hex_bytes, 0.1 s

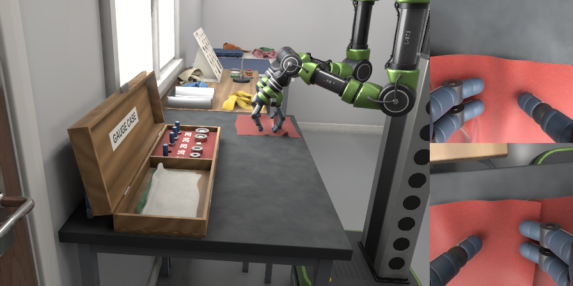R 219 444 1471, 1 100 0, 100 -1 -6, 35, tips 0 -27 146, 12 26 147, -12 25 147. L 204 444 1302, 1 100 0, -100 1 6, 32, tips 0 24 145, 12 -25 146, -12 -24 146. Base. Camera 464, 1 36 93, 100 -3 0

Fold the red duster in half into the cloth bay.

7FC80C800800800800BA28008198038007F27F48008008007FF7DE805800800800B2B800800800800800800800800800800800800
